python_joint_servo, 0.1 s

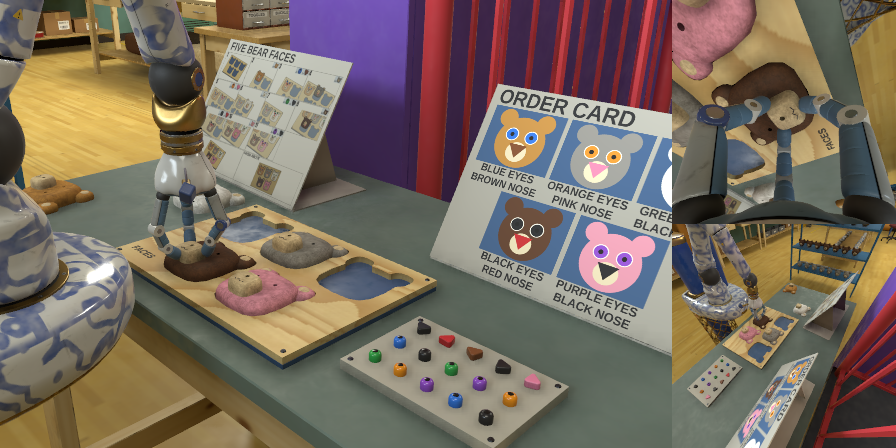R joints 11 18 21 140 -17 24 -95, 349 44 56, 0 0 -100, -50 87 0, 36, tips 0 -25 146, 22 13 146, -24 14 146. Torso joints 580. Base. Camera -158 -793 488, 64 66 -38, 72 -69 0
arm.servo_j([0.189, 0.315, 0.370, 2.447, -0.289, 0.413, -1.661])
arm.gripper.move(0.036)
arm.move_thumb(0.000, -0.025, 0.146)
arm.move_index(0.022, 0.013, 0.146)
arm.move_middle(-0.024, 0.014, 0.146)
torso.move(0.580)
base.move(0.000, 0.000, 0.000)

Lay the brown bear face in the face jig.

arm.servo_j([0.176, 0.330, 0.356, 2.449, -0.304, 0.396, -1.645])
arm.gripper.move(0.021)
arm.move_thumb(0.000, -0.012, 0.141)
arm.move_index(0.007, 0.004, 0.139)
arm.move_middle(-0.007, 0.004, 0.138)
